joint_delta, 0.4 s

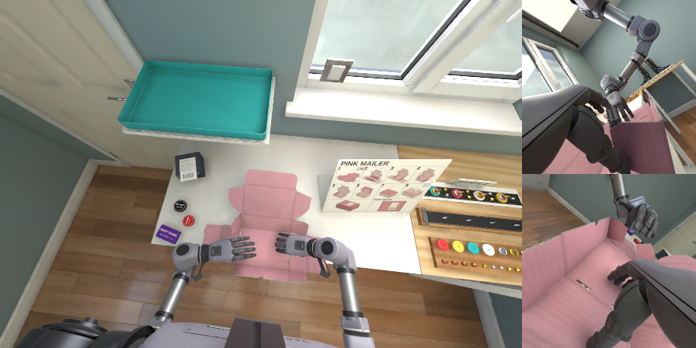R joints -25 11 99 -130 77 80, 213 -126 795, 2 3 -100, -2 100 3, 96, tips 15 -11 122, 26 105 124, 5 106 125, -16 106 122, -40 102 103. L joints -34 8 87 -80 76 54, 175 69 859, 16 -70 -70, -15 68 -72, 90, tips 15 6 124, 25 -99 125, 5 -99 125, -15 -99 122, -38 -94 107. Torso joints 637. Base. Head 7 69. Camera 216 6 1645, 36 4 -93, 12 -99 0

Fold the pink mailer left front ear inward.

R498494489485493499500t503502501i500500500m500497502r500500500l500501500 L554473478383621531497t500498501i500500500m500500500r500500500l500497498 T499 B500500500
